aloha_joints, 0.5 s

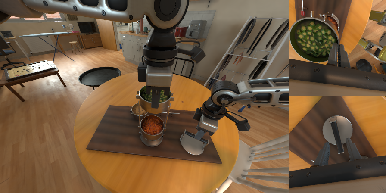R joints 113 47 -126 120 -85 67 1, 374 -195 116, 0 0 -100, -91 41 0, 41. L joints 126 16 -100 105 123 -83 -5, 336 3 302, 1 0 -100, -100 -2 -1, 4. Torso joints 372. Base. Camera 125 10 496, 77 9 -63, 11 -99 0
[2.202, 0.286, -1.741, 1.840, 2.153, -1.444, -0.083, 0.04, 1.968, 0.828, -2.194, 2.094, -1.491, 1.163, 0.014, 0.37, 0.372, 0.000, 0.000, 0.000]

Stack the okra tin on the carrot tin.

[2.138, 0.272, -1.824, 1.919, 2.049, -1.322, -0.033, 0.00, 1.967, 0.828, -2.194, 2.094, -1.492, 1.163, 0.014, 0.37, 0.372, 0.000, 0.000, 0.000]
